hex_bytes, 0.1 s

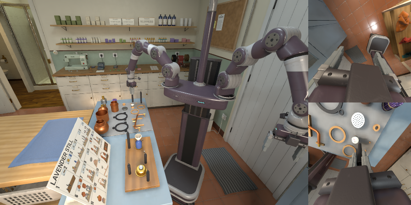R -215 578 1256, 0 100 1, -70 -1 72, 16. L 542 468 420, 0 100 0, -86 0 50, 94. Base. Camera 1585, 0 48 88, 100 -1 0

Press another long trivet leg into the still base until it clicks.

90B7687D87FF7F87DCFFD800800800800800800000800800800
